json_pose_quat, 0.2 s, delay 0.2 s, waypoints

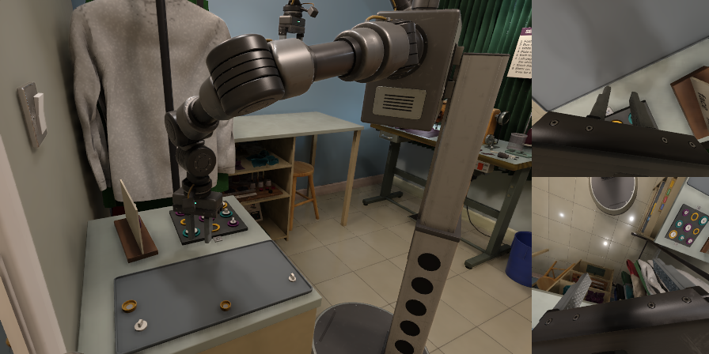R 456 -24 489, 0 0 -100, 0 100 0, 110. L 399 534 64, 1 0 -100, 95 30 1, 34. Base. Camera -74 1021 504, 47 -80 -38, -85 -52 3
{"right": {"position": [0.456, -0.024, 0.489], "rotation": [0.000, 0.000, -1.000, 0.000], "gripper": 0.110}, "left": {"position": [0.399, 0.534, 0.064], "rotation": [0.001, 0.593, 0.805, 0.003], "gripper": 0.034}, "base": [0.000, 0.000, 0.000]}

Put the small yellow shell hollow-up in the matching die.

{"right": {"position": [0.456, -0.025, 0.488]}, "left": {"position": [0.314, 0.589, 0.063], "rotation": [0.002, 0.554, 0.833, 0.000]}, "base": [0.000, 0.000, -0.001]}
